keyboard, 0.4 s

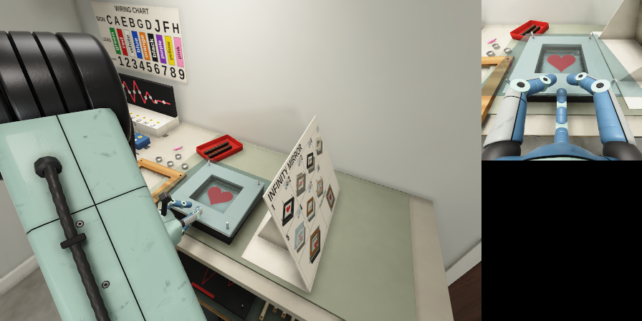R -123 505 419, 44 36 82, 68 46 -57, 19, tips 0 -18 146, 15 9 147, -15 8 146. Base. Camera 1445, 2 61 79, 100 -3 0

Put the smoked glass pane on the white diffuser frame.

> f8 k1 j1 x4
